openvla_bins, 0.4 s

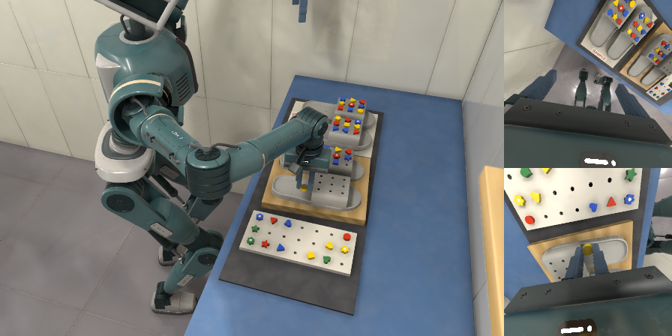R 139 44 1162, 1 71 70, -97 -17 18, 18. L 142 -480 1323, 1 71 70, 9 70 -71, 110. Base. Camera 971, -1 -71 -70

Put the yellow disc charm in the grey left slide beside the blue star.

178 93 155 127 126 127 30 128 128 128 128 128 128 255 128 128 128
